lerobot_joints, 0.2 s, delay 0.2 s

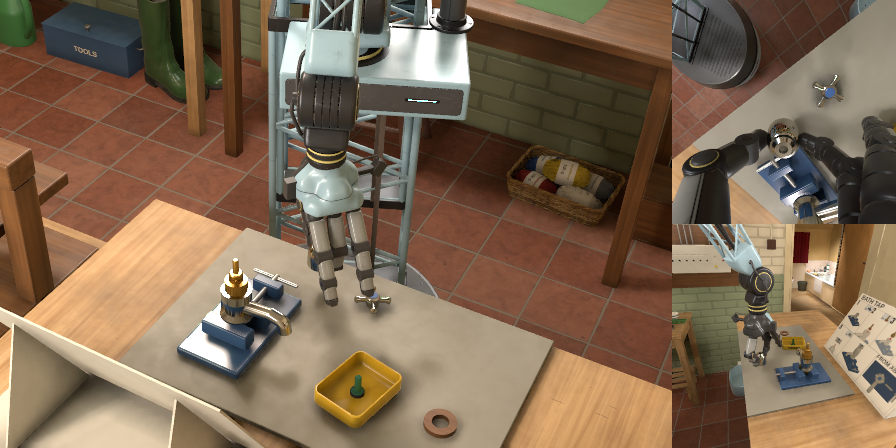R joints 0 21 -2 125 1 33 -29, 575 -10 87, 1 0 -100, 89 45 0, 37, tips 0 -32 175, 30 107 171, 0 28 177, -30 108 170. Torso joints 523. Base. Camera 1825 45 1144, -78 -2 -63, -6 100 4
{"j1.pos": -0.4, "j2.pos": 21.3, "j3.pos": -1.7, "j4.pos": 125.0, "j5.pos": 0.9, "j6.pos": 33.5, "j7.pos": -28.6, "grip.pos": 25, "thumb_x.pos": 0.0, "thumb_y.pos": -32.2, "thumb_z.pos": 174.7, "index_x.pos": 30.3, "index_y.pos": 106.6, "index_z.pos": 170.8, "middle_x.pos": 0.0, "middle_y.pos": 28.5, "middle_z.pos": 176.8, "ring_x.pos": -30.3, "ring_y.pos": 108.2, "ring_z.pos": 170.1, "t1.pos": 523.3, "forward.pos": 0.0, "left.pos": 0.0, "turn_left.pos": 0.0}

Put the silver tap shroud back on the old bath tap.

{"j1.pos": 9.3, "j2.pos": 17.0, "j3.pos": 6.9, "j4.pos": 119.4, "j5.pos": -3.2, "j6.pos": 43.5, "j7.pos": -66.7, "grip.pos": 15, "thumb_x.pos": 0.0, "thumb_y.pos": -7.2, "thumb_z.pos": 165.7, "index_x.pos": 30.3, "index_y.pos": 102.6, "index_z.pos": 172.8, "middle_x.pos": 0.0, "middle_y.pos": -9.5, "middle_z.pos": 160.8, "ring_x.pos": -30.3, "ring_y.pos": 107.5, "ring_z.pos": 170.9, "t1.pos": 523.1, "forward.pos": -0.2, "left.pos": 0.0, "turn_left.pos": 0.0}
